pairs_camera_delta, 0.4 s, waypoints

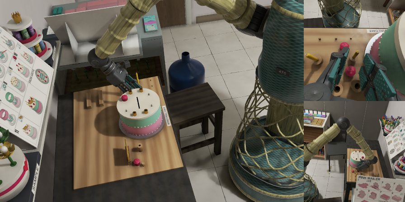R -78 -45 1553, 66 61 44, -18 70 -69, 33. Camera 1104, -11 -71 -69

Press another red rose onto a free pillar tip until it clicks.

position x=+1 y=+7 z=+7 rotation rx=+0.0 ry=-0.6 rz=+0.5
